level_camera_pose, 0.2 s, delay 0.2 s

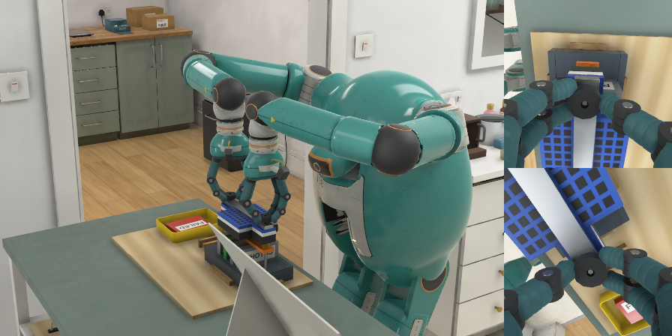R -51 625 1648, 0 100 0, -100 0 -3, 18, tips 0 -18 145, 12 17 146, -12 18 147. L 24 623 1511, 1 100 1, -87 1 -49, 17, tips 0 17 145, 12 -17 146, -12 -18 146. Base. Camera 797, 0 32 95, 100 0 0
R487656662500600500400500497018t500500500i500500500m500500500 L506656628501600501413501451017t500500500i500500500m500500500 B500500500

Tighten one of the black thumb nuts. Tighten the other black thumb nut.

R487656662500600501431500573003t500504499i500497499m500496499 L506656628501600500405501532003t500496499i500504499m500503499
